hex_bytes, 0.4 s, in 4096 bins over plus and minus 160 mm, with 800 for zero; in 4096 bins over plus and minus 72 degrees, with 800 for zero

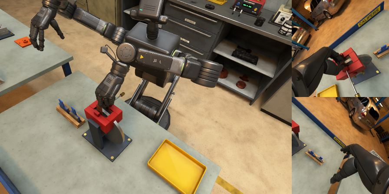R -372 435 673, 0 100 0, -49 0 -87, 96, tips 15 -12 123, 21 106 124, 4 106 125, -13 107 122, -28 104 102. L -105 544 440, 0 100 -1, 60 0 80, 0, tips 15 -41 123, 24 -54 125, 6 -54 125, -10 -40 60, -21 -40 55. Base. Camera 828, 8 74 66, 99 -10 0

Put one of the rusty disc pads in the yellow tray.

8008008008008008000008008008008008008008008008008008008008008008008027D47E2800800800FFF8008008008008008007FF8027F48017F57E97FC7F27E3800800800
